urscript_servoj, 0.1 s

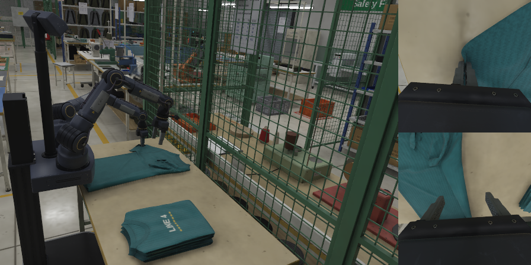R joints -36 50 -42 76 11 76 -1, 511 -135 244, -19 0 -98, 2 -100 0, 86. L joints 37 72 44 67 -72 65 21, 583 320 14, 0 0 -100, 1 -100 0, 3. Torso joints 586. Base. Camera -93 -1622 904, 47 81 -35, 87 -48 8
servoj([-0.6261, 0.8649, -0.7320, 1.3277, 0.1998, 1.3316, -0.0206]) # right
rq_move(55) # right
servoj([0.6489, 1.2524, 0.7697, 1.1657, -1.2512, 1.1389, 0.3682]) # left
rq_move(247) # left
set_torso([0.586])
set_base([0.000, 0.000, 0.0000])

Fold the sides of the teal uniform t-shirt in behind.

servoj([-0.6266, 0.8672, -0.7326, 1.3253, 0.1981, 1.3346, -0.0191]) # right
servoj([0.6487, 1.2554, 0.7671, 1.1641, -1.2531, 1.1381, 0.3689]) # left
rq_move(248) # left
set_base([0.000, 0.000, -0.0001])
